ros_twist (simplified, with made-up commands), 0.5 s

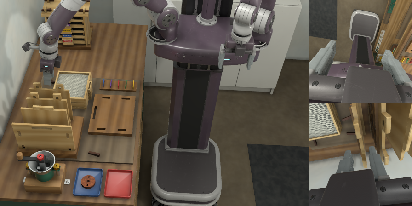R 266 -627 279, 0 -13 -99, 100 1 0, 34. L 273 86 413, 0 0 -100, 0 -100 0, 94. Base. Camera 1491 -186 1457, -69 -1 -72, -5 100 3

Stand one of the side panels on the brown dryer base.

right_twist: {linear: {x: 0.005, y: -0.014, z: -0.095}, angular: {x: 0.00, y: 0.00, z: 0.01}}
right_gripper: {position: 0.034}
left_twist: {linear: {x: 0.000, y: -0.001, z: 0.000}, angular: {x: 0.00, y: 0.00, z: 0.00}}
left_gripper: {position: 0.094}
cmd_vel: {linear: {x: 0.000, y: 0.000}, angular: {z: 0.000}}
